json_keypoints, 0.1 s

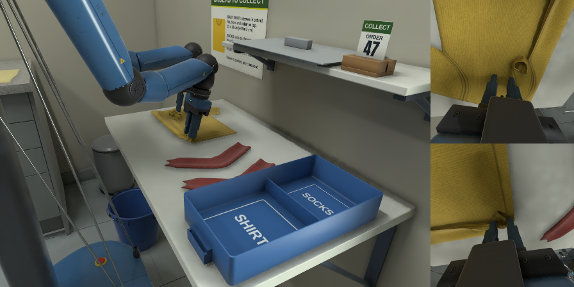R 435 -11 850, -27 -1 -96, 1 -100 1, 23. L 497 213 852, -23 1 -97, -97 0 23, 23. Base. Camera 73 -860 1257, 43 79 -44, 88 -47 1
{"right": {"points": [466.7, -10.2, 965.3, 434.6, 10.3, 849.6, 434.9, -32.4, 849.8]}, "left": {"points": [523.9, 212.3, 968.5, 476.1, 213.1, 856.4, 517.7, 213.2, 846.7]}, "base": [0.0, 0.0, 0.000]}

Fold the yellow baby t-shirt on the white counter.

{"right": {"points": [475.4, -10.0, 966.4, 444.6, 10.2, 850.3, 444.9, -31.4, 850.5]}, "left": {"points": [532.2, 212.3, 969.2, 484.8, 213.3, 856.9, 526.5, 213.4, 847.5]}, "base": [-0.1, -0.1, 0.000]}
